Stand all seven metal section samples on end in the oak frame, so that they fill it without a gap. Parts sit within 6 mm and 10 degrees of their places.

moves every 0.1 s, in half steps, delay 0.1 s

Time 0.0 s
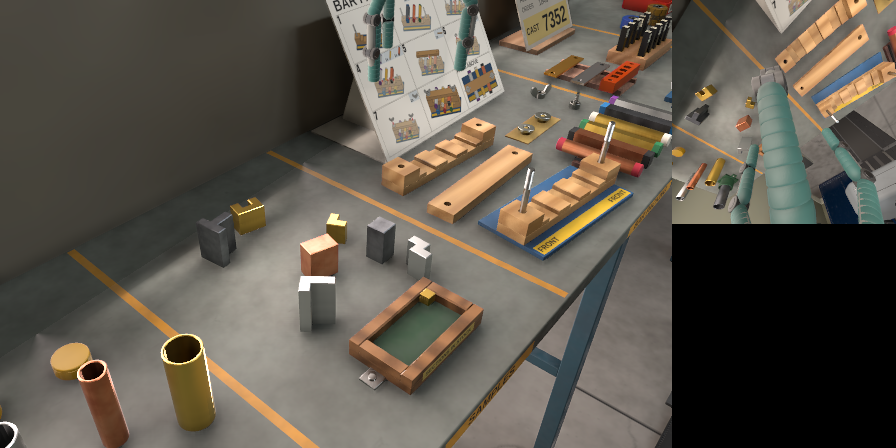C536 R525581453500600501568500573128e575494425

hold
B500505500
B500518500
B500534500
B500546500
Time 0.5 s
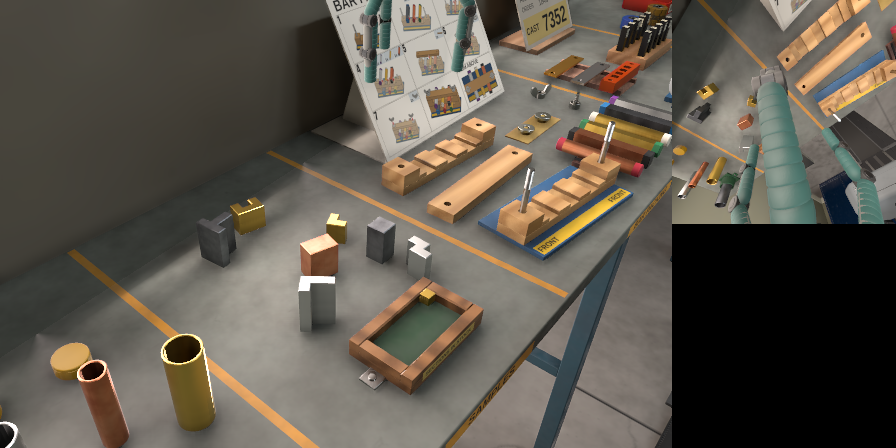C536 R519581447499600500568500573128e571494420

B500548500
B500541500
B499527500
B499510502
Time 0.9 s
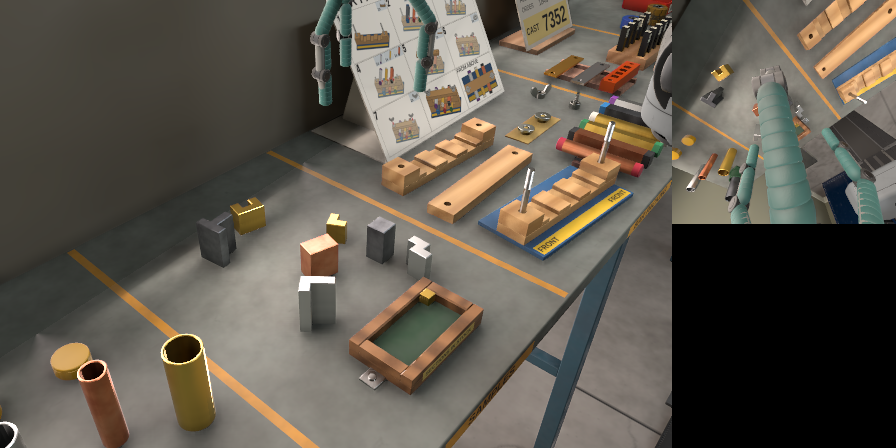C536 R508582435500600501568499573128e559495407

B501500513
B501497531
B499499548
B499500558
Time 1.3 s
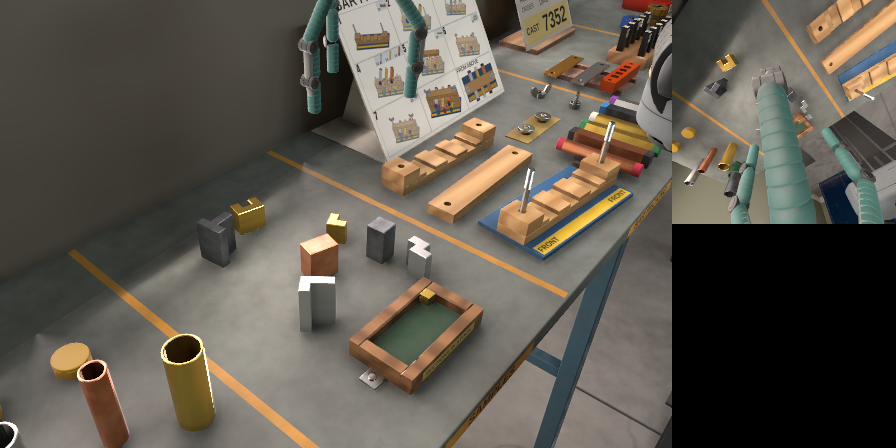C536 R503582426500600500562500578128e555495401

B501501559
B501500553
B500500540
B499500522
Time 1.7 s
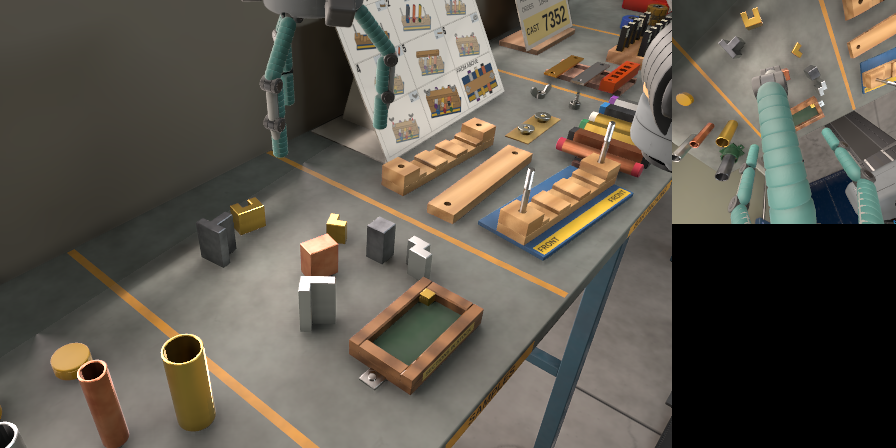C536 R493581402500600501548499588128e549495388

hold
hold
hold
hold
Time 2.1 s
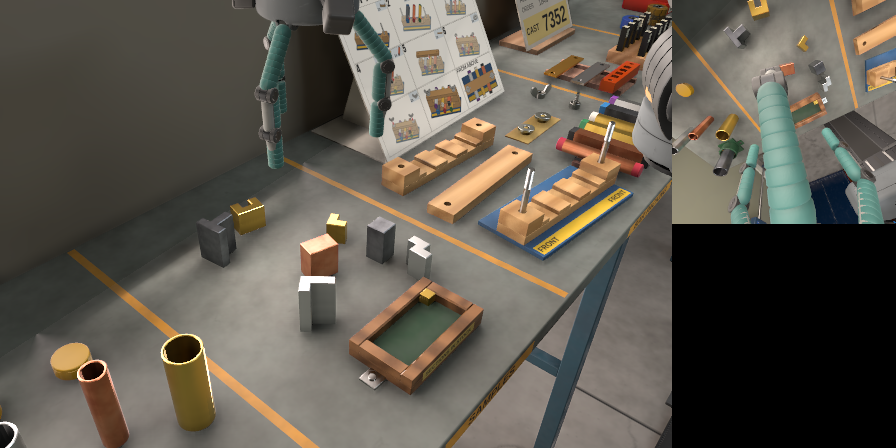C536 R493581402500600501548500588128e549494387

hold
hold
hold
R499500503500500500460
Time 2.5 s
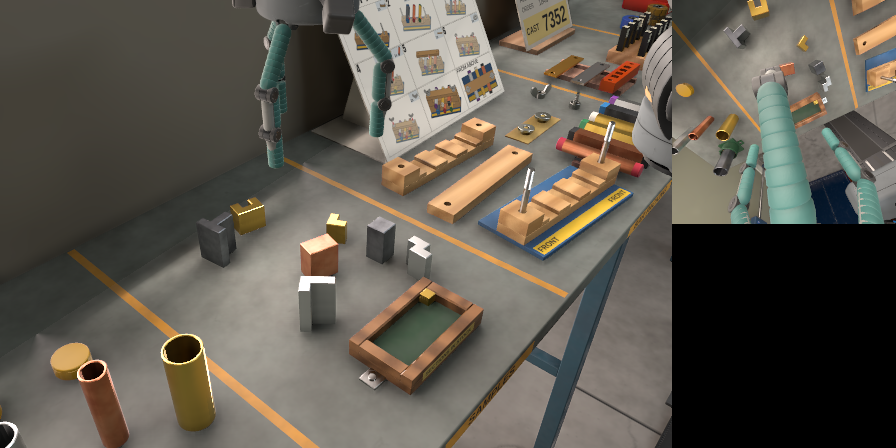C536 R493581402499600501548500588128e549494387

R501500504500500500460
R504504511500498500460
R506532534500490500460
R510562556500482500460
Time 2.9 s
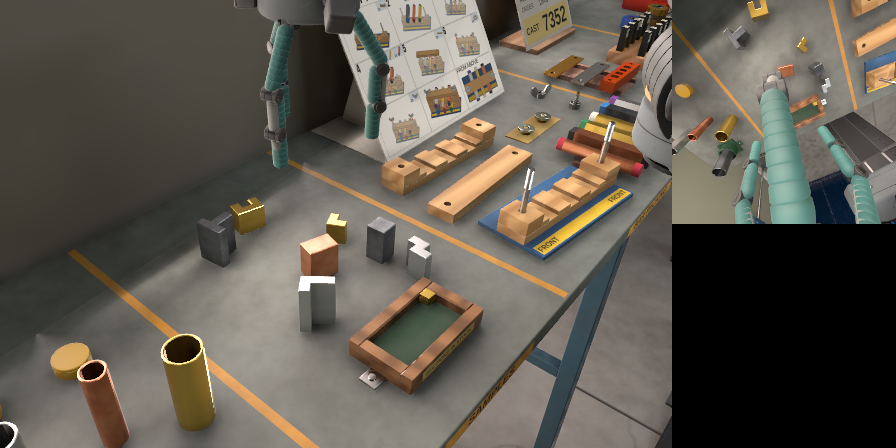C536 R494586407500600501543499590104e548495389

R512580568500474500460
R513586570500468500460
R512590566500464500460
R511590564501464502460
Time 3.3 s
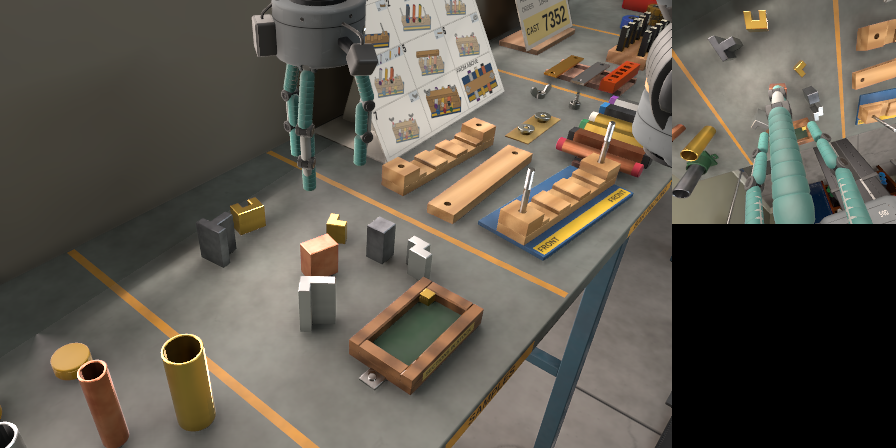C536 R496602420500600500524500597073e544501400

R511592564501466502461
R512590562501468502500
R510582552501476502500
R506568538501484502500
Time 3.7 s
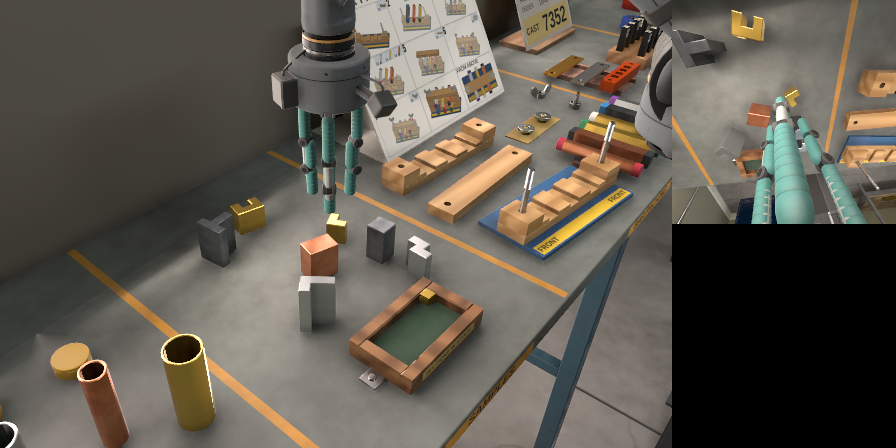C536 R499622432500600500501500600037e539510411

R501542521501490502500
R501518508
hold
R500500500
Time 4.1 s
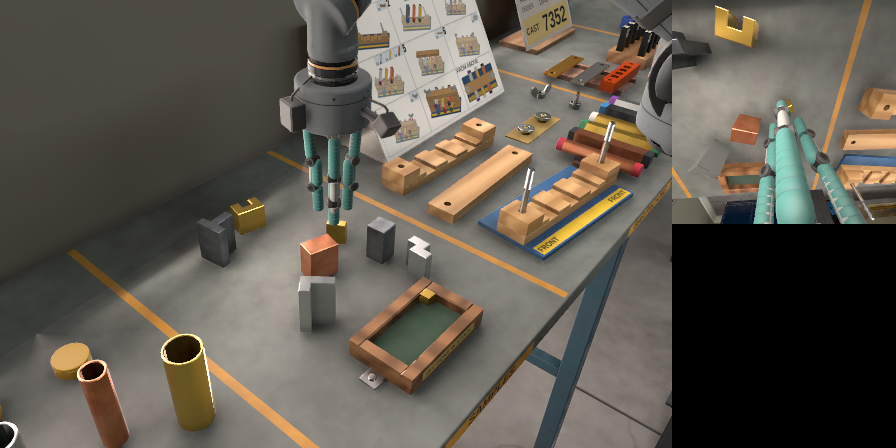C536 R499628435499600500497500600034e538514414

hold
hold
R500510500
R502520499500502500500
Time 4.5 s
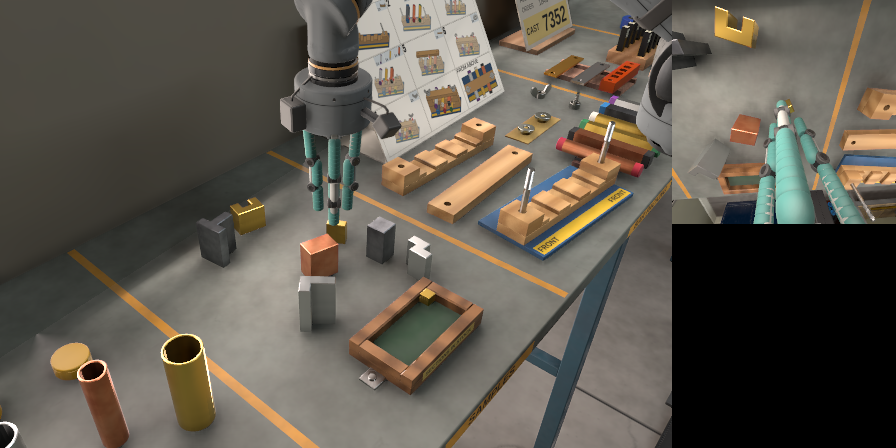C536 R499628435499600500497500600034e537514414

R500530500
R500534500
R500528500
R500516500
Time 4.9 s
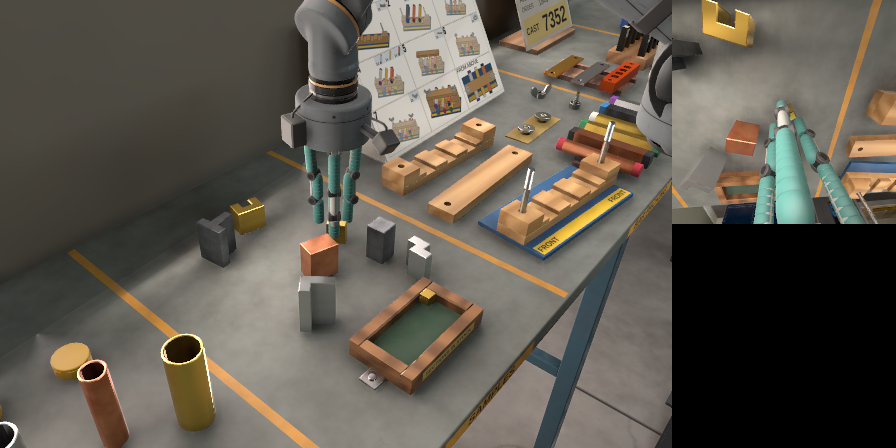C536 R499635435499600500498500600034e535518415

R500506500
hold
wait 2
R500500500500500500466
hold
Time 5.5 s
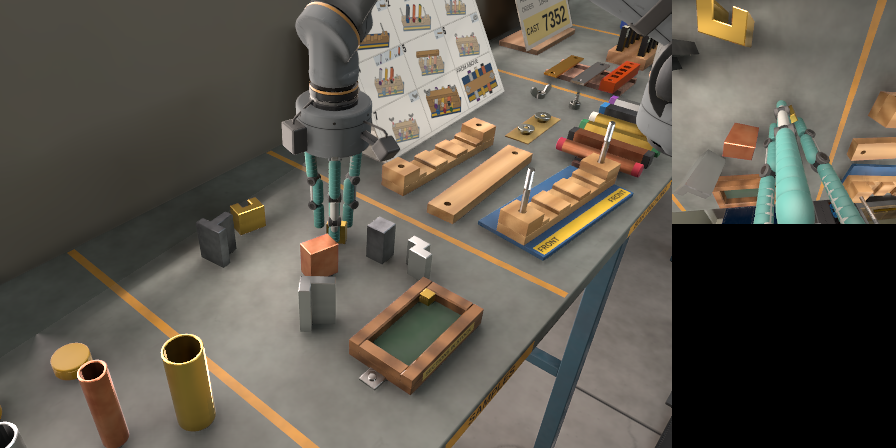C536 R499636435499600500498500600033e535519415

hold
hold
hold
hold
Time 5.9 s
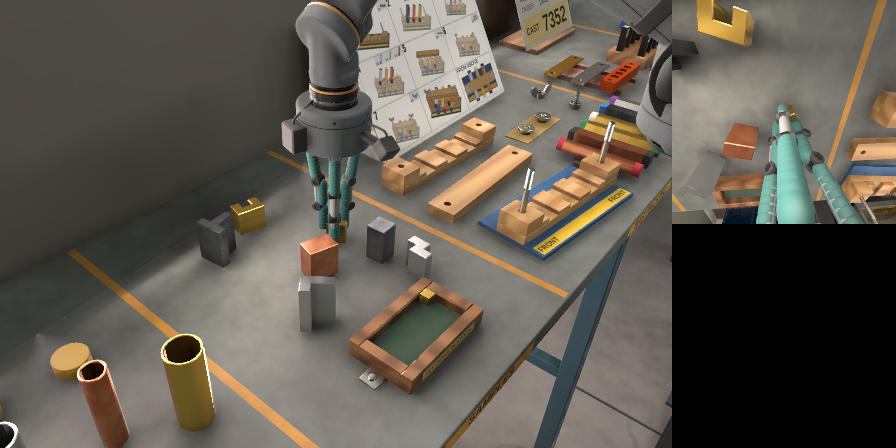C536 R499636435499600500498500600020e535519415

hold
hold
R500492500
R500478500500498500500
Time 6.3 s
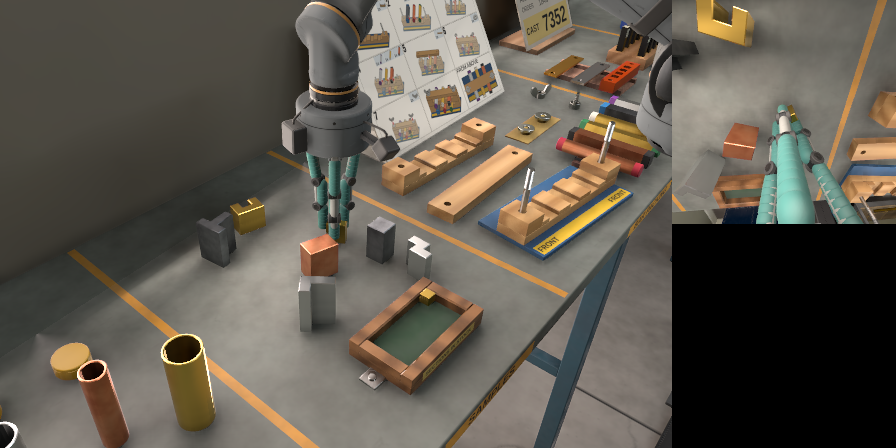C536 R499635435499600500498500600019e535518415

R499454498500490500500
R500426496500478500500
R502420478500470500500
R505438451499464498500
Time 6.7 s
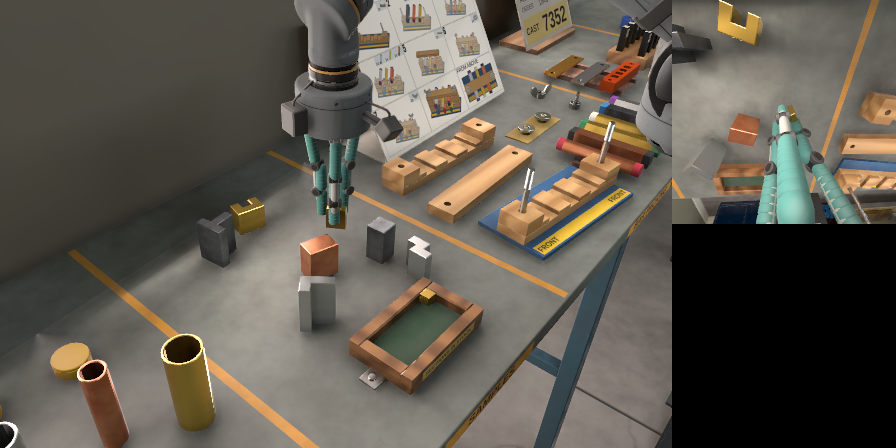C536 R499622433499600500484499599019e540510412

R510464430499462498500
R513482425499462498500
R519492429500462500500
R524498432500462500500
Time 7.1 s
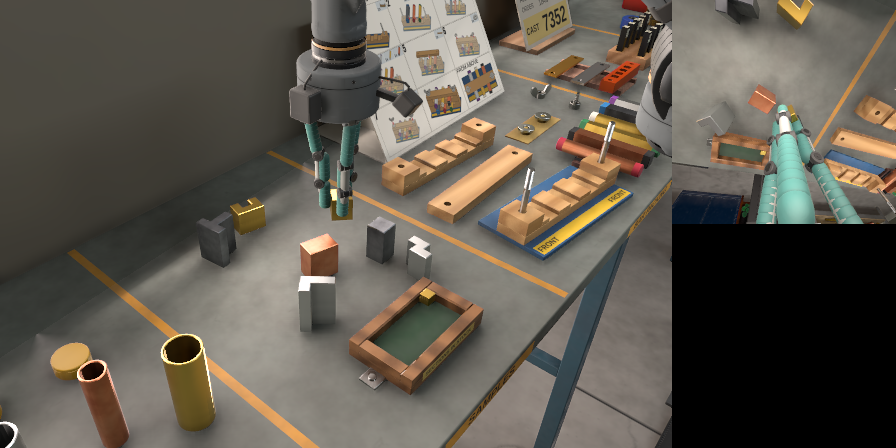C536 R501617420499600500459499591019e543503402

R529502434499462498500
R531506435499462498500
R536508436499462498500
R543510437500462500500
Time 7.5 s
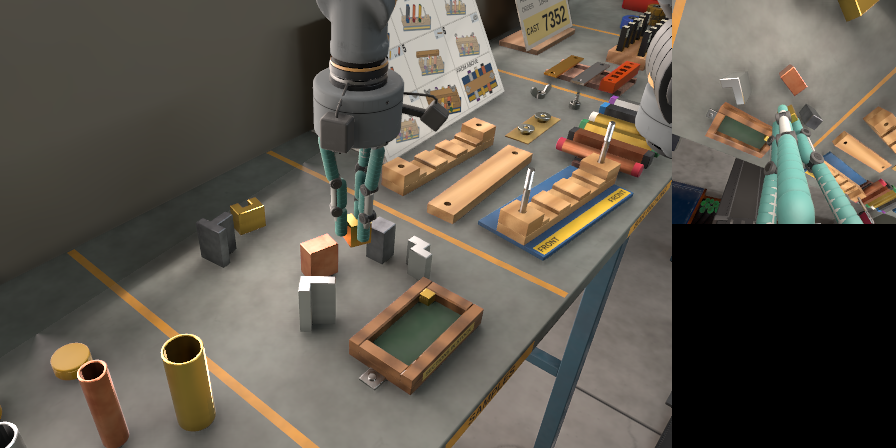C536 R507618406499600501435499576019e546499395

R550514439498462501500
R560522437497462499500
R558526444499468498500
R549530459499476498500
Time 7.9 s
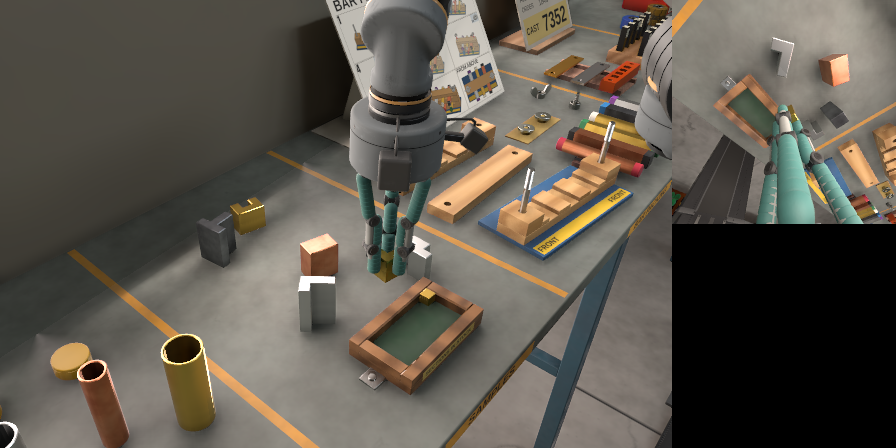C536 R519622392499600500416499555019e548497388

R533524473499486498500
R517516489499492498500
hold
R500500500
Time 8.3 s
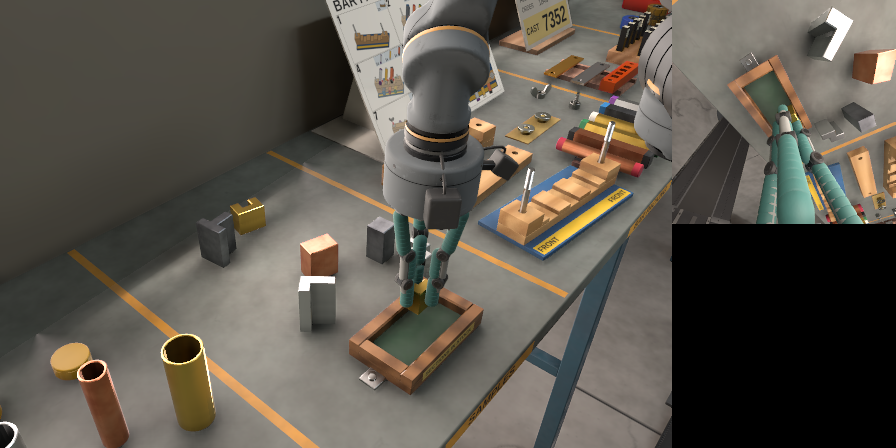C536 R525627387499600500411499546019e546498386

hold
hold
R499504498
R499510498500502500500
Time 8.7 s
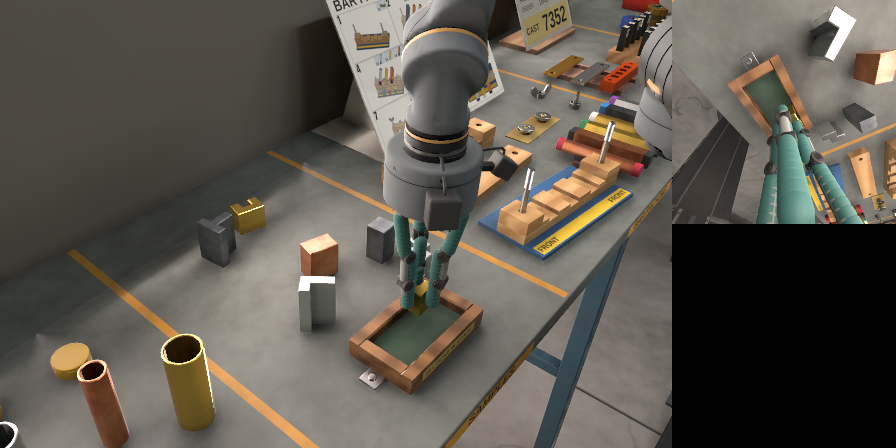C536 R524627387499600500411500546019e545498386

R499512498
R500514500
R500516500
R500520500
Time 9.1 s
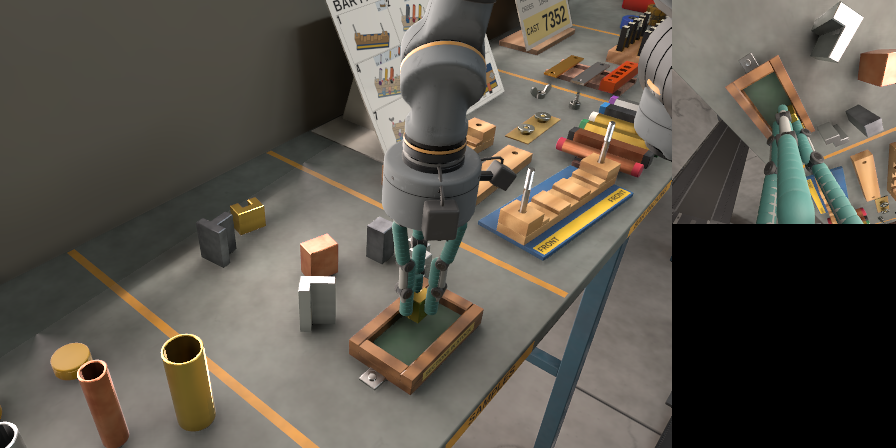C536 R524631387500600500412500547019e542501386

R500514500
R500506500
hold
hold
R500502500500500500510
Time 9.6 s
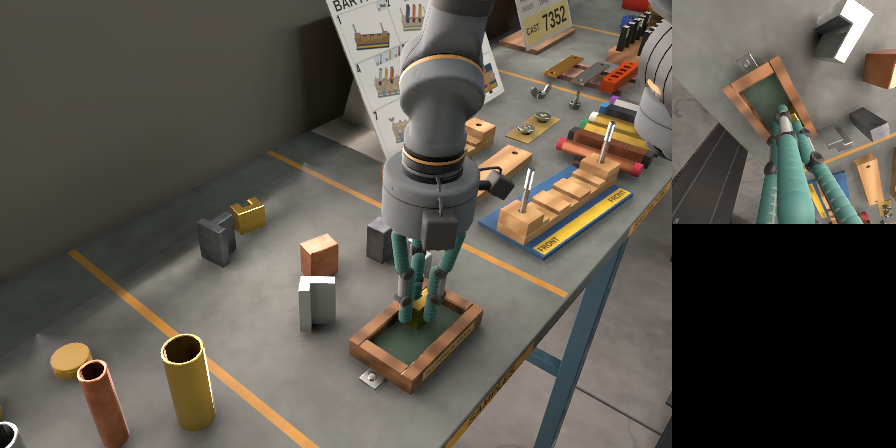C536 R524633387499600500412499547019e540502386

R500502500500500500508
hold
hold
R500492500
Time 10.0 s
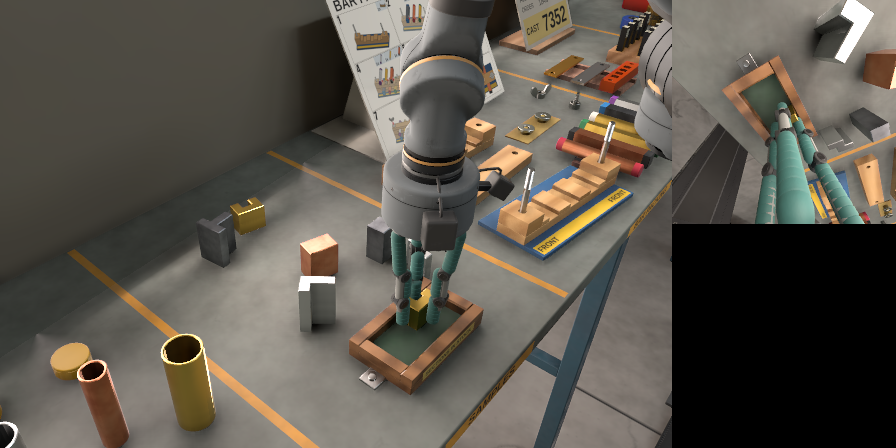C536 R524633387499600500412499547027e540502386

R500480500
R501460502500502500500
R499442503500506500500
R483442517500512500523
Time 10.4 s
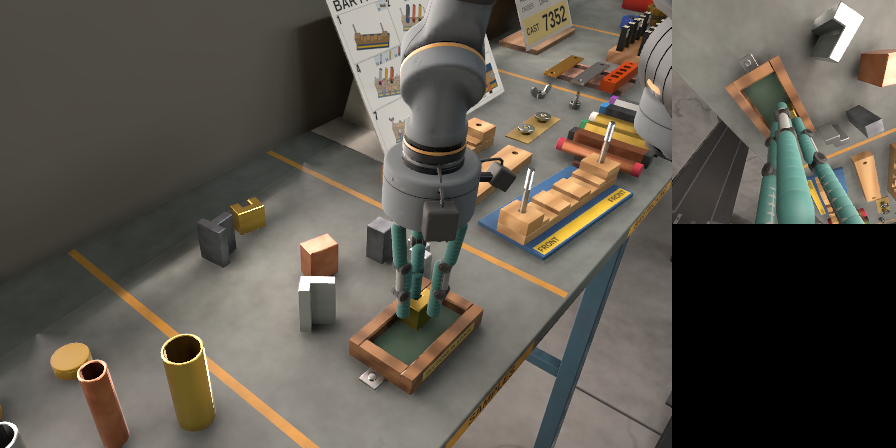C536 R524625387499600500413499549027e547497386

R456458542501520502500
R436478562501526502500
R426490572501532502500
R425494574501536502500
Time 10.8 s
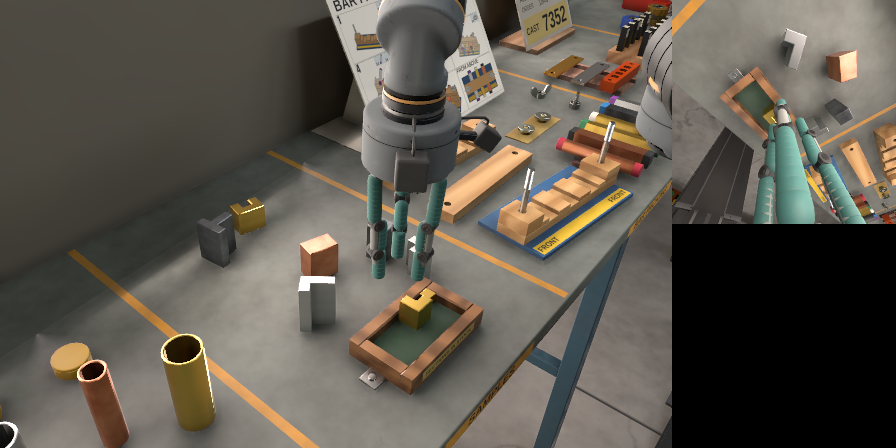C536 R512619399498600500423498564050e548497392

R428498571501536502500
R429500569501536504500
R431502566501536504500
R431504566501536504500
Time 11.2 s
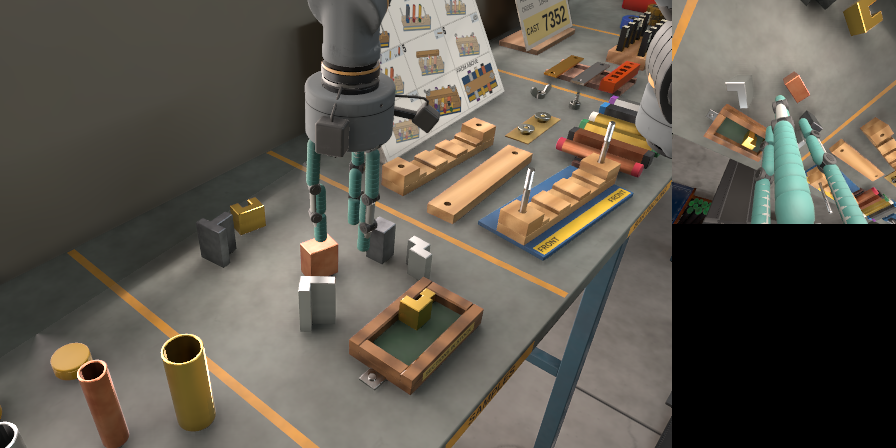C536 R499618412498600501441498580050e540505400

R431506566501536504500
R429508569502536506500
R426510572502536506500
R426512572502532506500
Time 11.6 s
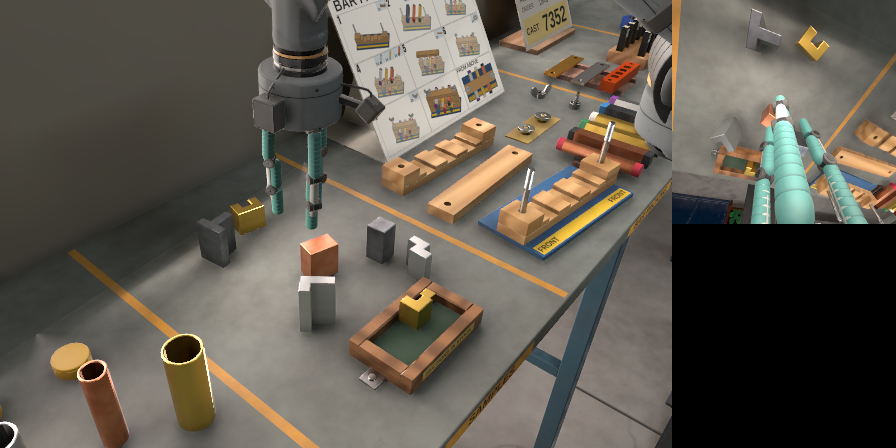C536 R483620429496600502468497595050e532517407

R429516567501528504500
R435518560501522504500
R448520549502516506500
R463520533502510506500
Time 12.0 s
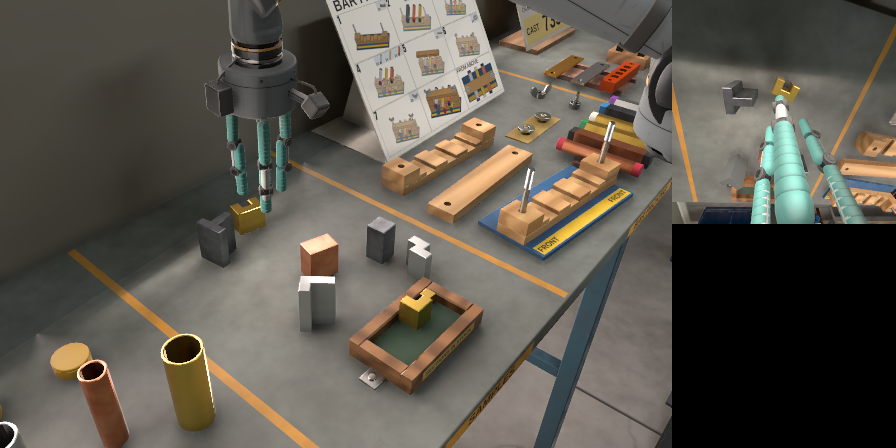C536 R471623441496600503484497599050e525536414

R480512516
R491506505
R495502504501500502500
hold
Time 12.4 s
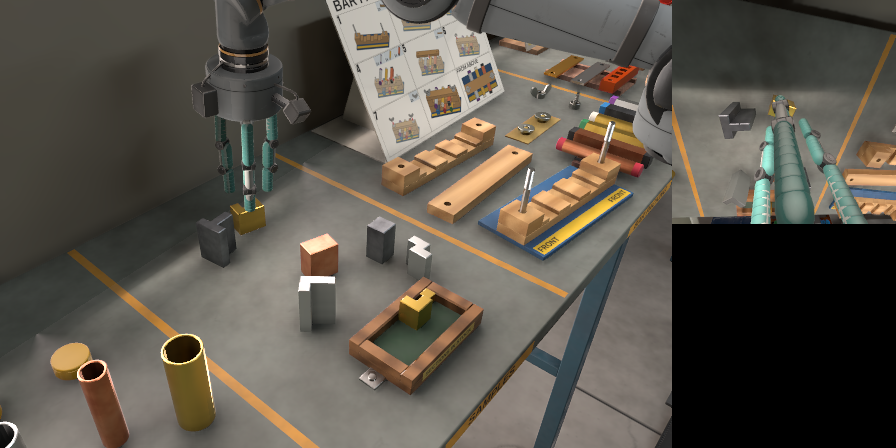C536 R468626444494600503487496599050e524542415

hold
hold
R500508500
R500520500
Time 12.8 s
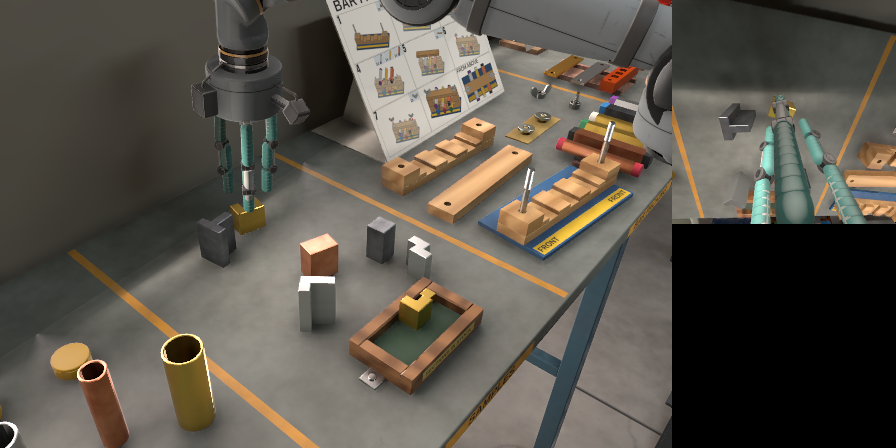C536 R468626444494600503487496599050e524542415

R498530501
R496534501
R498528501
R498516501
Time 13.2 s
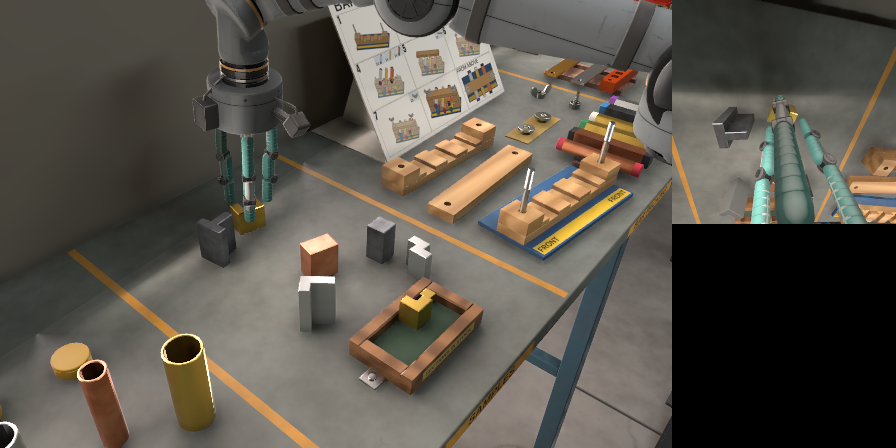C536 R467632444494600503487496599050e523547415

R498506501
hold
R500500500
R502500499500500500460
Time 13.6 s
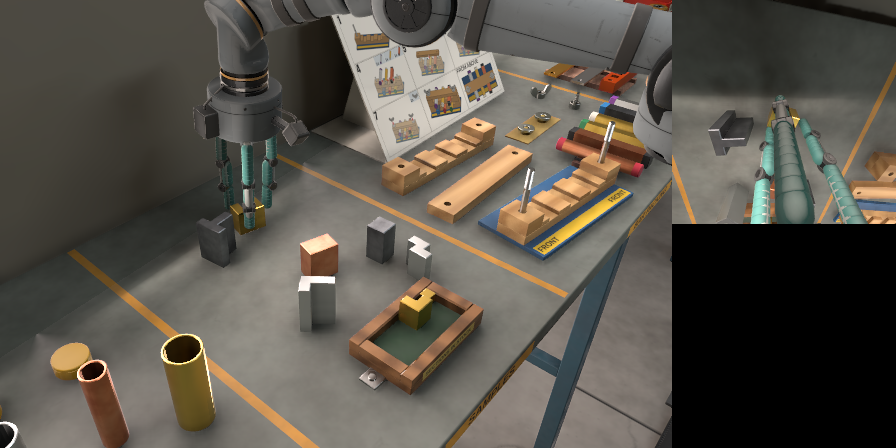C536 R467634444494600503487496599050e523548415

R500500500500500500460
R500500500500500500460
R500500500502500499460
R500500500500500500463
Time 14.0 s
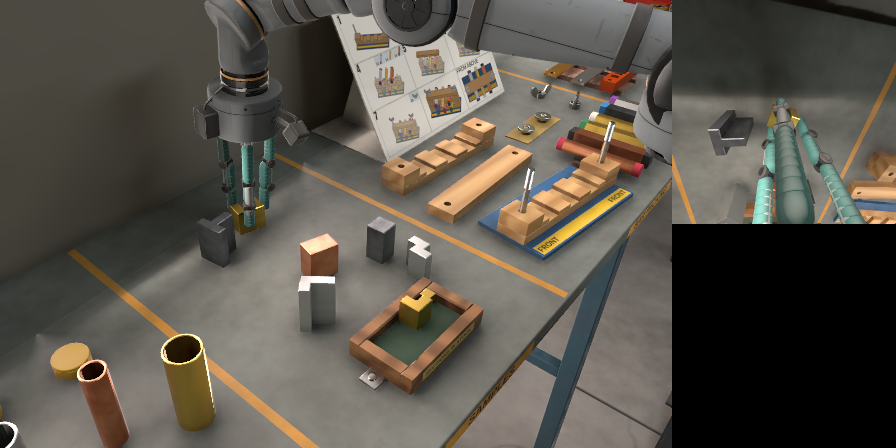C536 R467634444494600504487496599037e523547415

R500500500500500500500
hold
hold
R500498500
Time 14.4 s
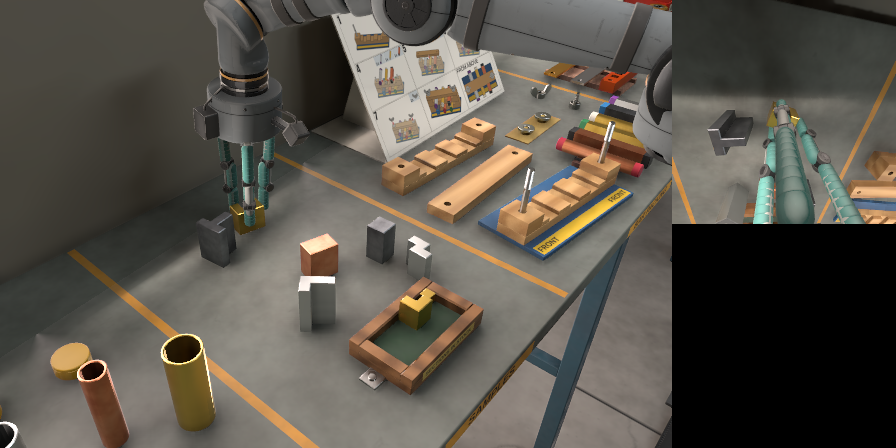C536 R467634444494600504487496599036e523547415

R500488500
R503476497
R516460481500498500500
R534450464500496500500
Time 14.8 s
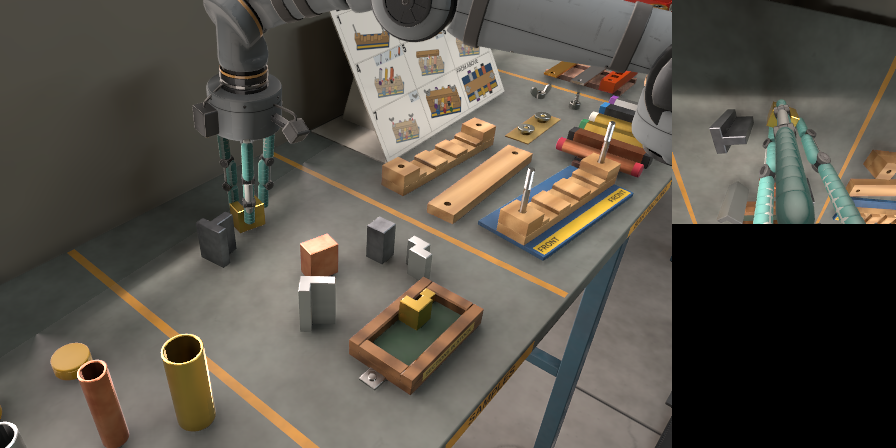C536 R468631444494600504487496599036e524540414

R550448450500494500500e535388481
R562456437500494500500e544396475
R570466429497494499500e544408469
R571470427497492497500
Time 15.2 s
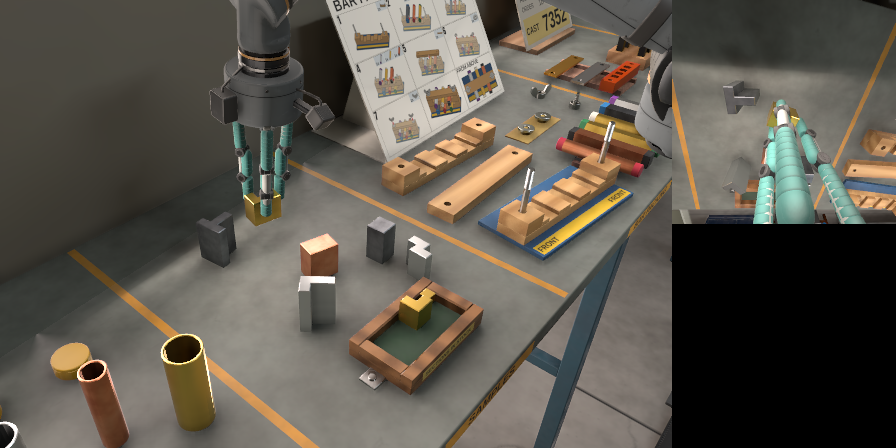C536 R478622432492600504483494598036e533517408

R571474427499492496500
R573480426499492496500
R573482426499490496500
R573484426499490496500
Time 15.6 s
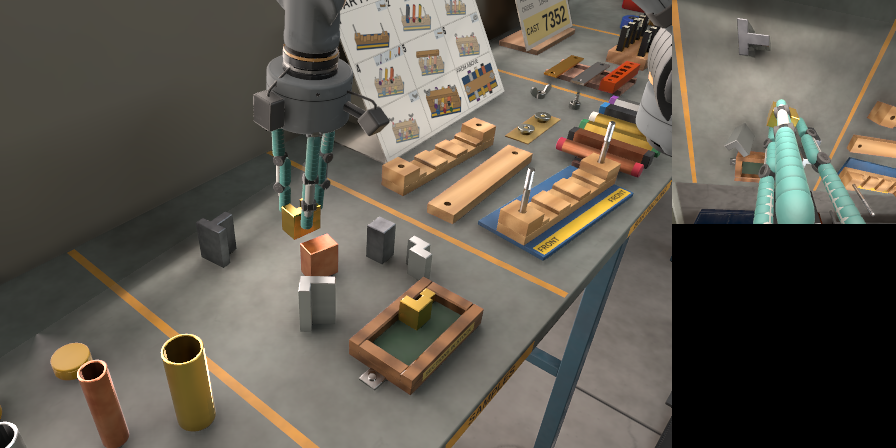C536 R495617415492600504476495597036e542503400

R570486425499490498500
R570490425499492498500
R573492426499492496500
R573496426499492496500
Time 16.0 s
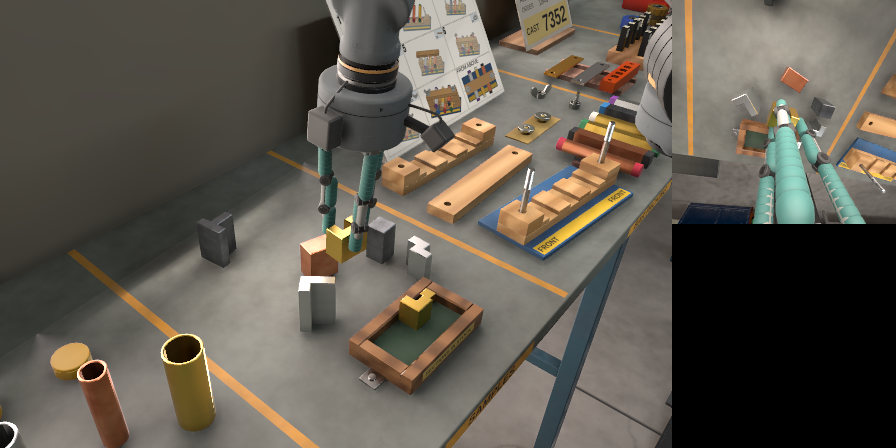C536 R510615398492600503470495595036e551495391

R571500427499492498500
R569508428499494498500e528486466
R559514440499494496500e515496477
R542520459e501504485
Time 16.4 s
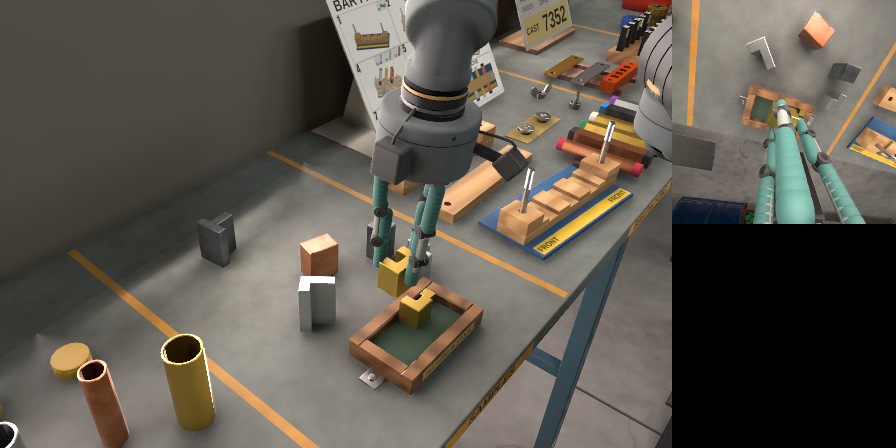C536 R524616383492600503465494593036e557491383

R524520478497498499500e493508492
R509514490e493508498
R503506497e499506503
R502500499
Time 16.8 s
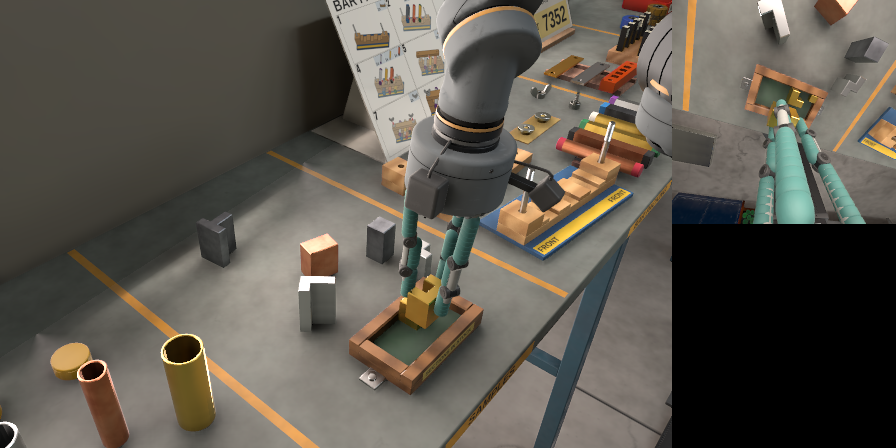C536 R526620380493600502464496593036e556493382

hold
hold
R500498500
R500502500
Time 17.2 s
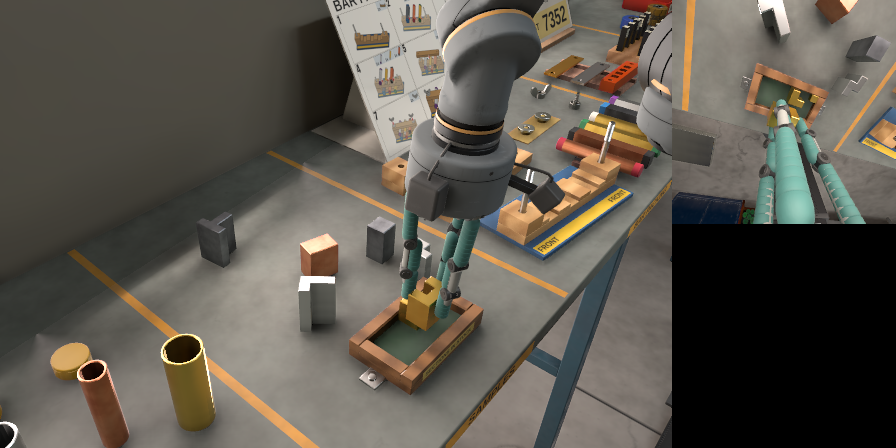C536 R527620380493600502464496593036e556493382

R502508499500498500500
R502512499
R500514500500498500500e490512502
R500522500e484518502
